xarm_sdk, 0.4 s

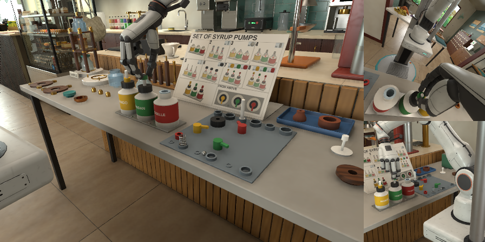R 581 2 164, 1 0 -100, -91 41 -1, 14, tips 22 47 176, 34 83 178, 9 81 178, -14 61 80, -31 59 72. Base. Camera 19 -576 338, 73 55 -41, 59 -81 -4
arm.set_servo_cartesian([581.0, 1.9, 164.1, -179.7, 0.3, -114.5])
arm.set_gripper_position(89)
arm.move_thumb(22.1, 46.6, 176.1)
arm.move_index(33.8, 83.1, 177.8)
arm.move_middle(9.1, 81.3, 177.7)
arm.move_ring(-14.1, 61.2, 79.6)
arm.move_little(-31.1, 59.1, 72.2)
base.move(0.0, 0.0, 0.0)

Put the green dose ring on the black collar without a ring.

arm.set_servo_cartesian([581.4, 1.7, 154.5, -179.6, 0.4, -114.4])
arm.set_gripper_position(3)
arm.move_thumb(21.5, 58.6, 172.5)
arm.move_index(32.8, 78.0, 175.7)
arm.move_middle(8.4, 75.4, 175.4)
arm.move_ring(-14.6, 60.9, 79.6)
arm.move_little(-30.3, 58.8, 72.7)
base.move(0.1, 0.0, 0.0)
